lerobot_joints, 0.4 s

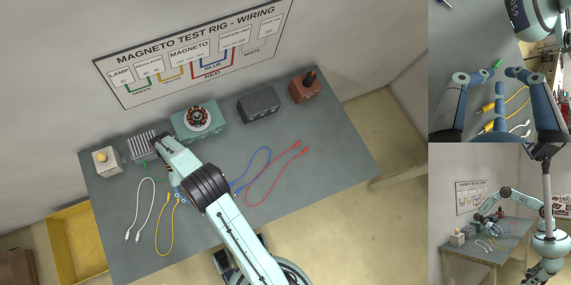R joints -15 53 78 4 95 -114, 349 124 866, -80 -12 -58, -42 81 41, 23, tips 0 -19 146, 17 9 147, -17 10 147. Torso joints 259. Base. Camera 179 115 2003, 29 -13 -95, -38 -93 1
{"j1.pos": -14.8, "j2.pos": 52.8, "j3.pos": 78.3, "j4.pos": 3.5, "j5.pos": 94.6, "j6.pos": -114.4, "grip.pos": 16, "thumb_x.pos": 0.0, "thumb_y.pos": -19.1, "thumb_z.pos": 146.3, "index_x.pos": 16.9, "index_y.pos": 9.4, "index_z.pos": 146.7, "middle_x.pos": -16.8, "middle_y.pos": 9.8, "middle_z.pos": 146.8, "t1.pos": 259.4, "forward.pos": 0.0, "left.pos": 0.0, "turn_left.pos": 0.0}

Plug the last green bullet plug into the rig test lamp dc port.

{"j1.pos": -15.0, "j2.pos": 51.5, "j3.pos": 82.6, "j4.pos": 3.3, "j5.pos": 91.5, "j6.pos": -114.7, "grip.pos": 16, "thumb_x.pos": 0.0, "thumb_y.pos": -18.8, "thumb_z.pos": 146.2, "index_x.pos": 16.6, "index_y.pos": 8.8, "index_z.pos": 146.3, "middle_x.pos": -16.7, "middle_y.pos": 9.8, "middle_z.pos": 146.8, "t1.pos": 259.4, "forward.pos": 0.2, "left.pos": 0.0, "turn_left.pos": 0.0}
